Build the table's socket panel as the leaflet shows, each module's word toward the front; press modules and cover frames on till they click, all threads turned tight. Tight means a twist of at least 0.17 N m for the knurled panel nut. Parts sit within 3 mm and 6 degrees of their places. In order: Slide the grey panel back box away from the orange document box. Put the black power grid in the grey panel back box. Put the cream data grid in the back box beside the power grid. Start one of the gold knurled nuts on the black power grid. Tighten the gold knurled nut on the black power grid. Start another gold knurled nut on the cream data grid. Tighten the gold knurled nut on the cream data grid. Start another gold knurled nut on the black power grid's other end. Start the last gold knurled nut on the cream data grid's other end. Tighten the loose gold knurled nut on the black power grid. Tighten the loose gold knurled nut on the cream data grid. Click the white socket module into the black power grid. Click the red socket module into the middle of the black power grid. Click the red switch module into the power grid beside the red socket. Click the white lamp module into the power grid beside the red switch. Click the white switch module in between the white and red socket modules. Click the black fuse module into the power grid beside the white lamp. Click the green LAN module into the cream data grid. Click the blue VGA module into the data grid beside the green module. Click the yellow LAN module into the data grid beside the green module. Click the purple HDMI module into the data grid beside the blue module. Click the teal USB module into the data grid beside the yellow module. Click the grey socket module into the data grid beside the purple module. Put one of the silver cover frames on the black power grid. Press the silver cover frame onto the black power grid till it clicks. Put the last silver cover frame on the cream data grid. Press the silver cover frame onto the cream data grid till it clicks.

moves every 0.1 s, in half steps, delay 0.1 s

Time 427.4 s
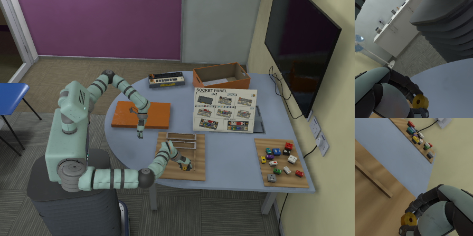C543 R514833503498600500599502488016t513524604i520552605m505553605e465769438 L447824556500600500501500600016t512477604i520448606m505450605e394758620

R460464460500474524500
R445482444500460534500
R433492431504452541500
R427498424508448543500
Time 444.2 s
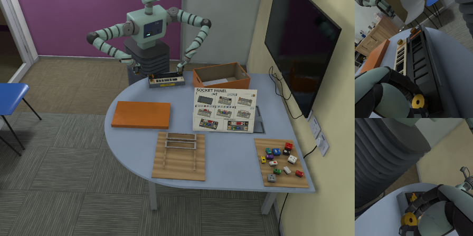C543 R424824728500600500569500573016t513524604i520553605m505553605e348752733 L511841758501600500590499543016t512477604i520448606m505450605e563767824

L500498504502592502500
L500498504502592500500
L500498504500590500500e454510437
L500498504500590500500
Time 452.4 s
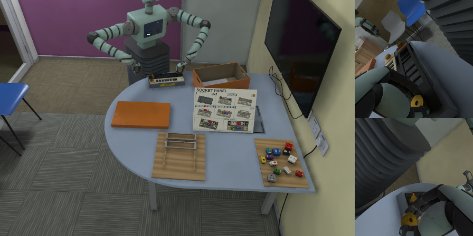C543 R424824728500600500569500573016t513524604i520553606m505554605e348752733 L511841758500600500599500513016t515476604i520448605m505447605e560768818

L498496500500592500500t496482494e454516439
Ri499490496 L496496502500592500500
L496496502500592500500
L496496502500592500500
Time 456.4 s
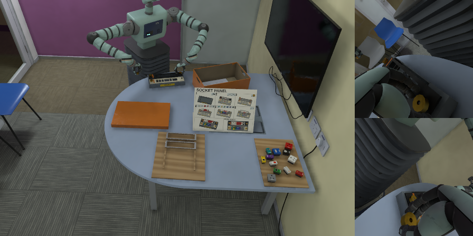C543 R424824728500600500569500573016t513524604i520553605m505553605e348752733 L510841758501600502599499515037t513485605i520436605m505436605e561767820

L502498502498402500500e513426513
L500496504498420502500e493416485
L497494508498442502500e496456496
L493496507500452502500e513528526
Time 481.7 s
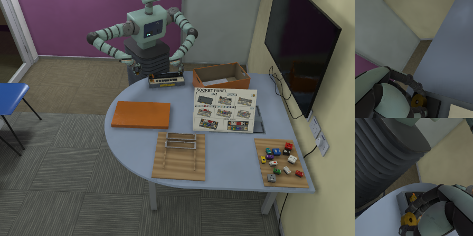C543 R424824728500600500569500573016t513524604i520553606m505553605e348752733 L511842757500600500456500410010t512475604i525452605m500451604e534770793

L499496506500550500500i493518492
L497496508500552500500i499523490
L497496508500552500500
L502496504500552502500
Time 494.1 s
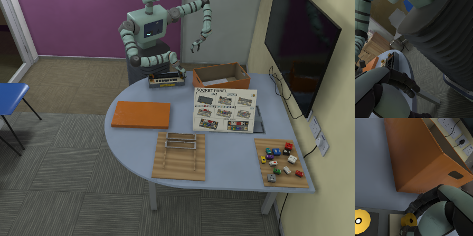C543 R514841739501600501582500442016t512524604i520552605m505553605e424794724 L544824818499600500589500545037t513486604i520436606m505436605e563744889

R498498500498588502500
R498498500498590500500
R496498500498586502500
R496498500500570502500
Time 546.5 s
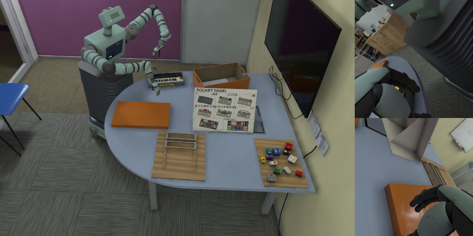C543 R461830674500600500558500419056t513505605i520573605m505574606e387766653 L457824789499600500570500572037t513486604i520436606m505436605e447751864

B491443525
B492447523
B493452521
B494457519
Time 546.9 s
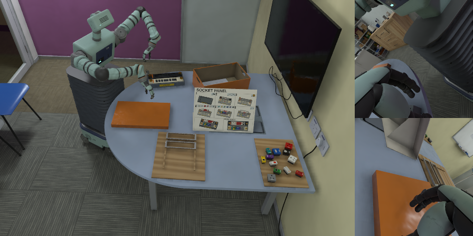C543 R450830663500600500565500424056t513505605i520573605m505574606e378766633 L436824777500600500563500578037t513486604i520436606m505436605e417751849

B495463516
B495469514
B496476511
B498483508
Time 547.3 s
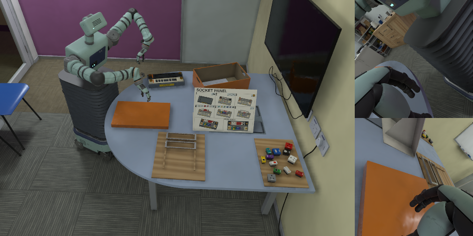C543 R445830656500600501568500427056t513505605i520573605m505574606e375766626 L426824769500600500560500580037t513486604i520436606m505436605e406751843

B499490505
B499495502
B500495501
B501491504
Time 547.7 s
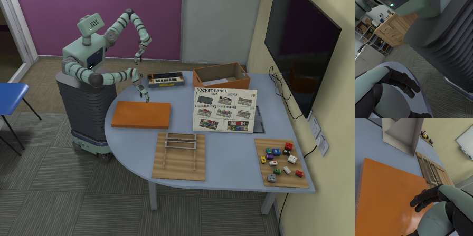C543 R444830654500600500569500428056t513505605i520573605m505574606e374766622 L423824767499600500558500581037t513486604i520436606m505436605e401751839

B502484507
B503477510
R495498493 B504470512
B505464515
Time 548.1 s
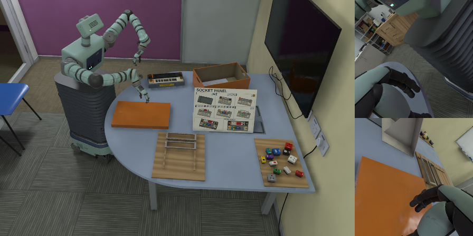C543 R443830651500600500571500429056t513505605i520573605m505574606e374766617 L420824763499600500557501582037t513486604i520436606m505436605e397751835

B506458517
B507453519
B508448522
B508443524
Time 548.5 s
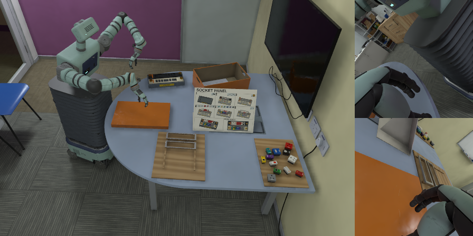C543 R442830640500600500574500433056t513505605i520573605m505574606e374766602 L413824751499600500553501585037t513486604i520436606m505436605e387751821

B508439525
B509436526
B510434527
B510432529
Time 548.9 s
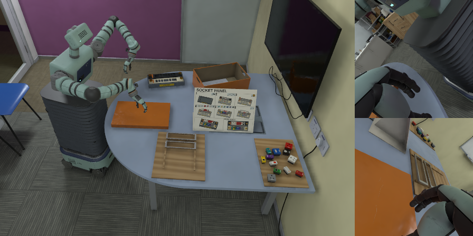C543 R441830622500600500580500440056t513505605i520573605m505574606e377766576 L402824730500600500545500589037t513486604i520436606m505436605e368751795

B510430529
B511429529
B511429530
B510430530
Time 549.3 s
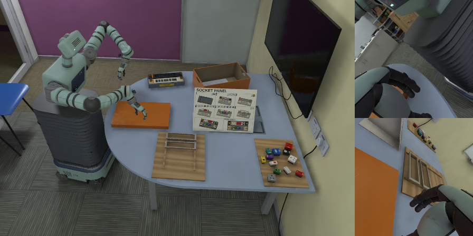C543 R442830606500600500584500446056t513505605i520573605m505574606e381766557 L395824710500600500538500593037t513486604i520436606m505436605e357751775

B510431529
B510432528
B509435526
B509439525
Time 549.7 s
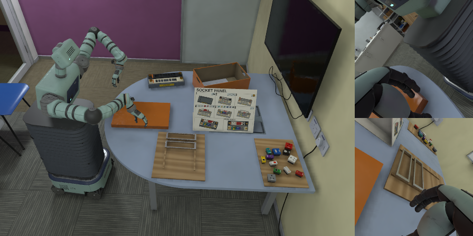C543 R444830585500600500589500455056t513505605i520573605m505574606e390766529 L387824685500600500528500596037t513486604i520436606m505436605e342751743

B509442524
B508446523
B507451521
B506456518
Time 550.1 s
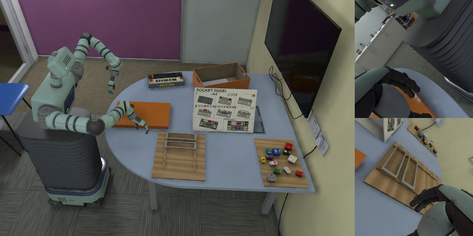C543 R447830572500600500592500461056t513505605i520573605m505574606e395766515 L384824667500600500522500598037t513486604i520436606m505436605e336751726

B505461516
B504468513
B503474511
B503480508
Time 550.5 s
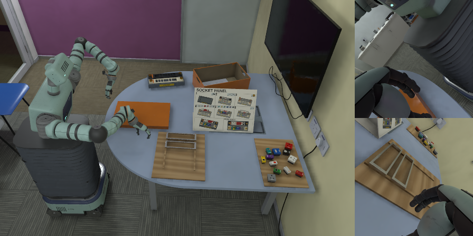C543 R450830562500600501594500465056t513505605i520573605m505574606e401766502 L382824654500600500517500599037t513486604i520436606m505436605e331751710

B502487505
B501494503
B501497502
B502494503
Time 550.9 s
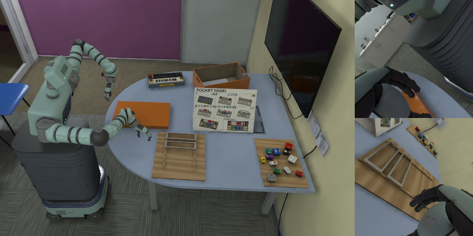C543 R451830558500600501594500467056t513505605i520573605m505574606e403766498 L382824649499600500515500599037t513486604i520436606m505436605e329751704

B505487505
B508481508
B510475511
B512469514
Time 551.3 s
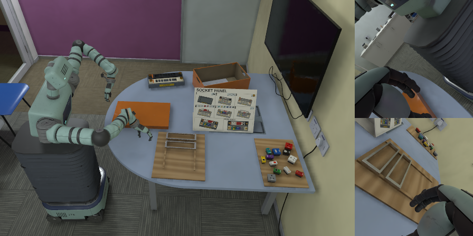C543 R453830556500600500595500469056t513505605i520573605m505574606e407766494 L382824646500600499514501599037t513486604i520436606m505436605e330751700

B515464517
B517459519
B519454521
B521449523
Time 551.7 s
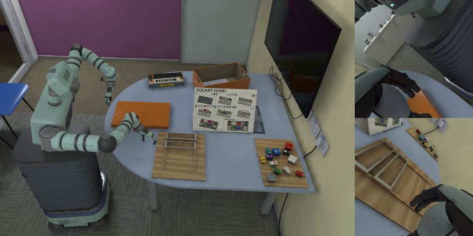C543 R461830548500600500596500473056t513505605i520573605m505574606e417766484 L385824634500600499509501600037t513486604i520436606m505436605e330751685

B523446524
B524443526
B525440528
B526437528
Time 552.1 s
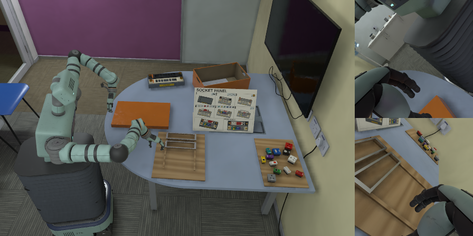C543 R473830536500600500598500481056t513505605i520573605m505574606e434766470 L391824617500600500501500600037t513486604i520436606m505436605e332751664

B527435529
B528434530
B528434530
B528434530
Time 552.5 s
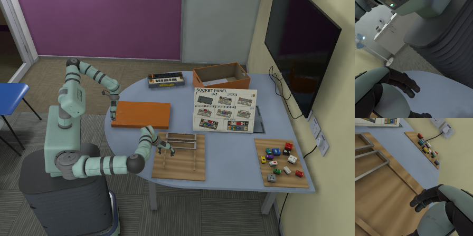C543 R491830522500600500600500491056t513505605i520573605m505574606e462766450 L401824594500600500491500600037t513486604i520436606m505436605e339751632

B527435530
B527436529
B526437528
B525439527
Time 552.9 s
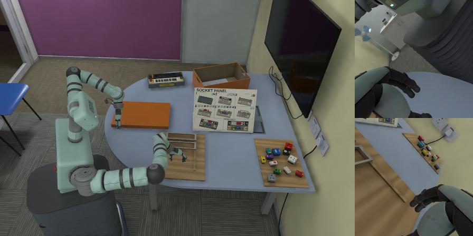C543 R505830513500600500600500499056t513505605i520573605m505574606e479766440 L411824577500600500483500599037t513486604i520436606m505436605e344751613

B524443526
B523446525
B521450523
B519454521
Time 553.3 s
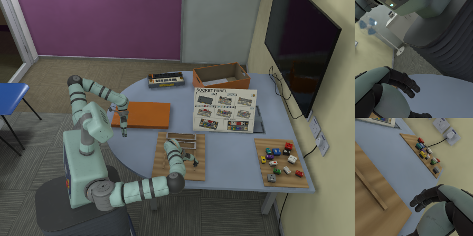C543 R522830504500600500600500507056t513505605i520573605m505574606e501766430 L422824560500600500475500597037t513486604i520436606m505436605e352751591

B517459518
B515464516
B512469514
B510475512
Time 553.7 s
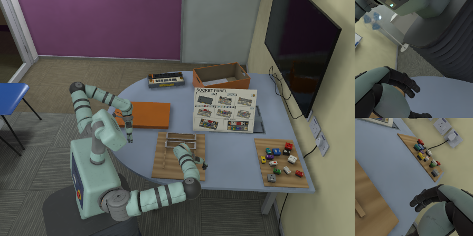C543 R534830498500600500599500513056t513505605i520573605m505574606e518766423 L431824549500600500470500595037t513486604i520436606m505436605e359751575

B508481509
B505487506
B502493503
B502497501
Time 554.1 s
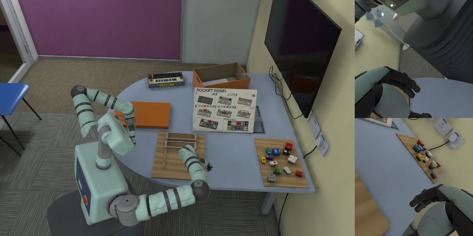C543 R539830496500600500599500516056t513505605i520573605m505574606e525766420 L435824544500600500467500594037t513486604i520436606m505436605e363751568

B505495502
B509491505
B513486509
B518480512
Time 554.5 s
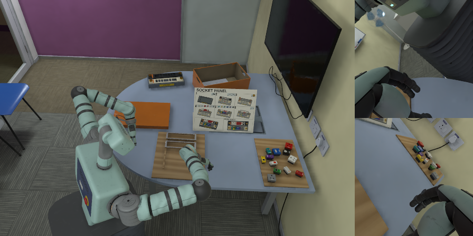C543 R541830497500600500599500516056t513505605i520573605m505574606e529766420 L436824543500600499466501594037t513486604i520436606m505436605e365751566

B523475514
B527471517
B531467519
B534464521
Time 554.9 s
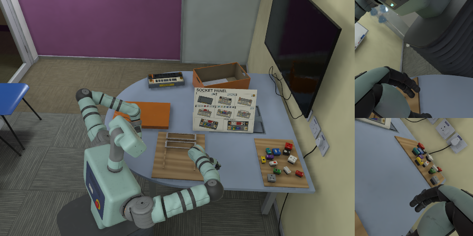C543 R553830498500600500598500521056t513505605i520573605m505574606e543766421 L446824540500600500462500593037t513486604i520436606m505436605e374751560

B538460524
B541457526
B543454527
B545452528
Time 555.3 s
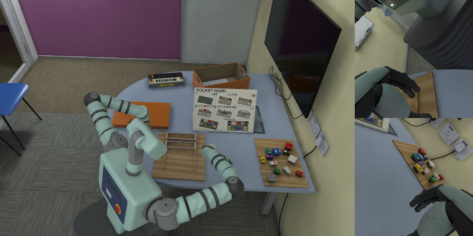C543 R571830502500600500596500528056t513505605i520573605m505574606e567766425 L461824536500600499456500590037t513486604i520436606m505436605e388751551

B548451529
B549449530
B549448531
B549448531
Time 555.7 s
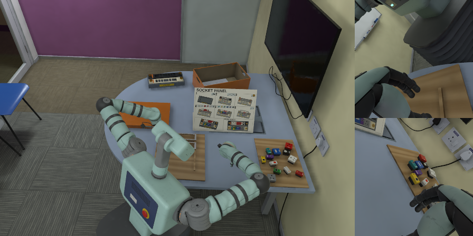C543 R594830509500600500593500536056t513505605i520573605m505574606e596766431 L482824533500600499448500585037t513486604i520436606m505436605e407751541

B549449530
B549449530
B548450529
B546452528
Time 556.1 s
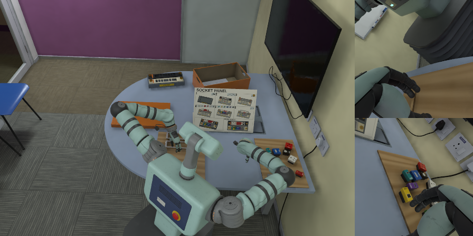C543 R616830517500600500589500545056t513505605i520573605m505574606e627766441 L503824531500600500440500580037t513486604i520436606m505436605e427751532

B543455527
B541457526
B538460523
B534463521
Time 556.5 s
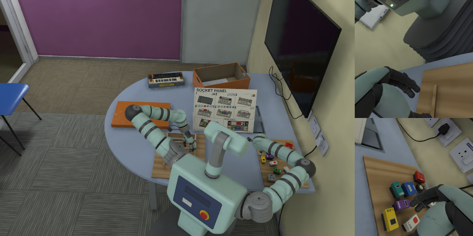C543 R636830527500600500585500552056t513505605i520573605m505574606e653766452 L522824531500600499434500575037t513486604i520436606m505436605e446751526

B530467519
B527471517
B523476514
B518481512
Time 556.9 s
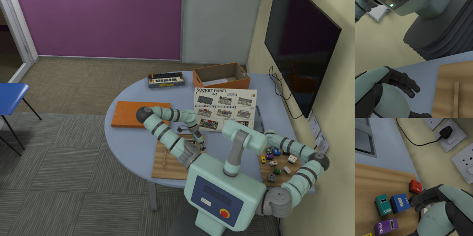C543 R651830536500600500582500557056t513505605i520573605m505574606e674765463 L537824533500600500429500570037t513486604i520436606m505436605e463751522

B513486509
B509490506
B505495503
hold
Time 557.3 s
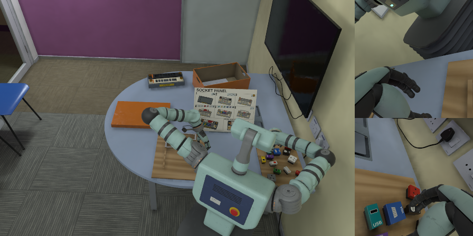C543 R656830539500600500580500559056t513505605i520573605m505574606e679765466 L542824534500600499427500569037t513486604i520436606m505436605e467751521

hold
hold
hold
hold
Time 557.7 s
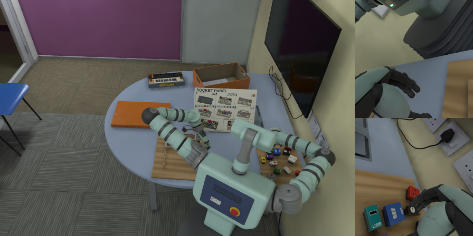C543 R656830540500600500580500559056t513505605i520573605m505574606e679766466 L541824534500600499427501568037t513486604i520436606m505436605e467751522

Re502514500
Re509544495
Re509572493
Re505586492
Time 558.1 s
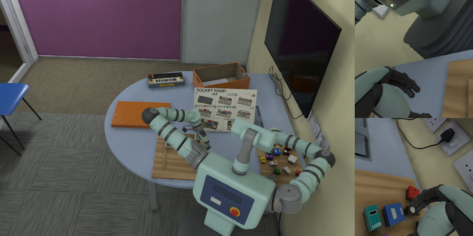C543 R656830540500600500580500560056t513505605i520573605m505574606e680770466 L542824534500600499427500568037t513486604i520436606m505436605e467751522

Re499590492
Re490592495
Re480592496
Re470592497
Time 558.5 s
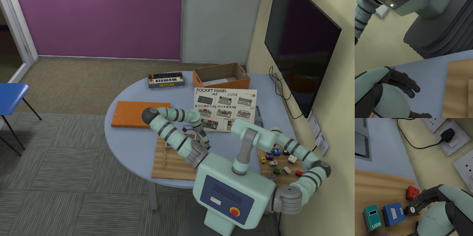C543 R656830540499600500580501560056t513505605i520573605m505574606e680788464 L542824534500600499427500568037t513486604i520436606m505436605e467751522

Re472570497
hold
hold
hold
